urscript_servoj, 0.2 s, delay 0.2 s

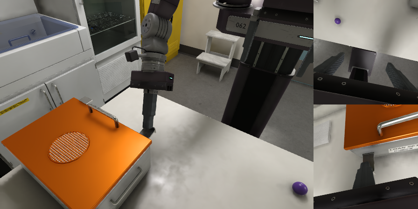R joints 11 61 93 104 23 -115, 603 -193 93, 55 28 -79, 16 -96 -22, 0. L joints -25 26 99 0 55 25, 406 25 263, 0 0 -100, 0 -100 0, 110. Torso joints 835. Camera 882 35 472, -62 -44 -65, -58 82 0
servoj([0.1914, 1.0635, 1.6255, 1.8130, 0.3977, -2.0069]) # right
rq_move(255) # right
servoj([-0.4389, 0.4578, 1.7324, -0.0008, 0.9520, 0.4385]) # left
rq_move(0) # left
set_torso([0.835])

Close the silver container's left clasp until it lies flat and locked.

servoj([0.1955, 1.0151, 1.6866, 1.8383, 0.4029, -2.0385]) # right
servoj([-0.4388, 0.4572, 1.7332, -0.0008, 0.9517, 0.4386]) # left
